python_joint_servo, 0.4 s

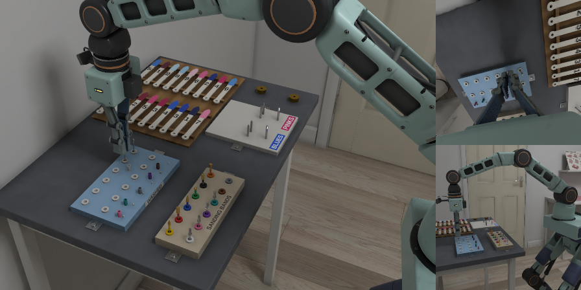R joints 10 51 -3 60 3 69 -3, 658 -125 61, 0 0 -100, -16 -99 0, 3. Torso joints 236. Base. Camera 272 603 686, 19 -77 -61, -96 -26 2
arm.servo_j([0.169, 0.886, -0.054, 1.046, 0.045, 1.207, -0.055])
arm.gripper.move(0.003)
torso.move(0.236)
base.move(0.000, 0.000, 0.000)

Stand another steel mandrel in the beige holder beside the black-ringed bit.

arm.servo_j([0.169, 0.840, -0.055, 1.048, 0.043, 1.252, -0.054])
arm.gripper.move(0.000)
